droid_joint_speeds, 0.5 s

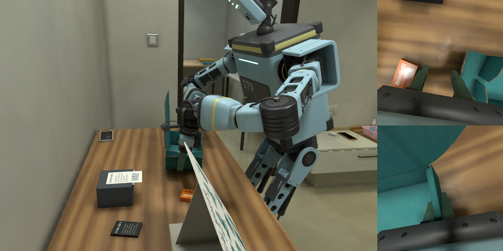R joints 71 39 -92 124 22 -93 104, 396 -159 802, 46 -13 -88, -28 -96 -1, 9. L joints 90 46 -87 109 65 -76 49, 484 200 866, 19 -5 -98, -27 -96 0, 50. Torso joints 461. Base. Camera 718 1097 1333, -26 -91 -33, -96 27 2

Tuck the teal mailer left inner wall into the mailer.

[0.00, -0.01, 0.00, -0.01, 0.00, 0.00, 0.00, 0.94, -0.02, -0.24, 0.03, 0.25, -0.34, -0.02, 0.48, 0.48, 0.001, 0.000, 0.000, 0.000]
